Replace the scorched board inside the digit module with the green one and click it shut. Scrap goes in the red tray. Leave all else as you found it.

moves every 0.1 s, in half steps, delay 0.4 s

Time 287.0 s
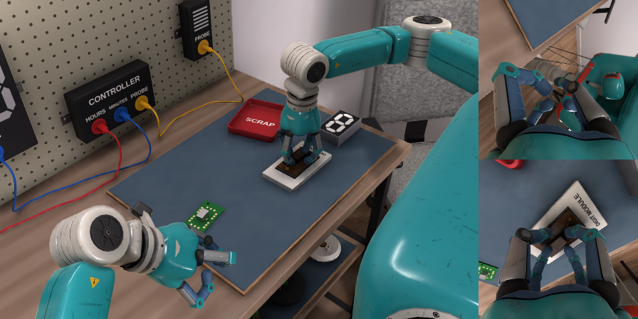C540 R526661449500600500576500435029t500480624i522500623m500522623r478500623e591614481 L489639361566567535508447585006t500500623i520500591m500481591r480500591e457625273

Rt500506499i499500499m500494499
Rt500501499m500494499
Rt500504498i493500497m500494497r507500497
Rt500510494i483500492m500486492r517500492
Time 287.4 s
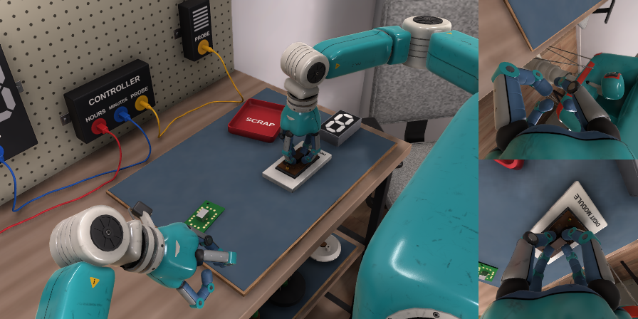C540 R526662449500600500576500435016t500487624i516500624m500516624r482500624e591614481 L489639361566567535508447585006t500500623i520500591m500481591r480500591e457625273

R501494498t500517490i475500486m500478486r524500487
R501488498t500518489i474500484m500477484r526500485
R501480498i475500485m500477485r525500485
R502474501
R497468510
R490466524
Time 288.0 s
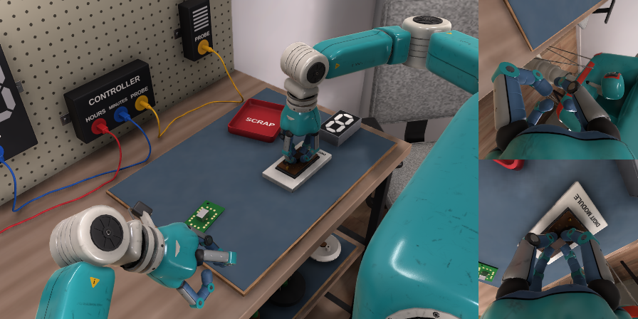C540 R526662449500600499576500435010t500489623i514500623m500512623r483500623e591614481 L489639361566567535508447585006t500500623i520500591m500481591r480500591e457625273

R479474546
R468486569500498500500
R460496586500496500500
R458504594502496501500
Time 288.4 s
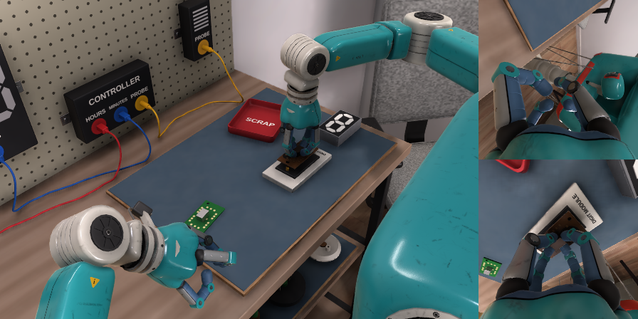C540 R526657450500600500576500435009t500490623i514500623m500512623r483500623e591611481 L489639361566567535508447585006t500500623i520500591m500481591r480500591e457625273

R458508594502496501500
R459510592500496500500
R464510579500496500500
R472506562502496501500
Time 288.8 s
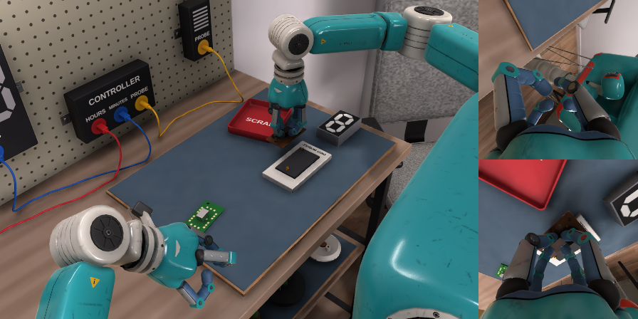C540 R519654464500600499577499436009t500490623i514500623m500512623r483500623e589609481 L489639361566567535508447585006t500500623i520500591m500481591r480500591e457625273

R481502544
R489500526
R496498511
R500498504
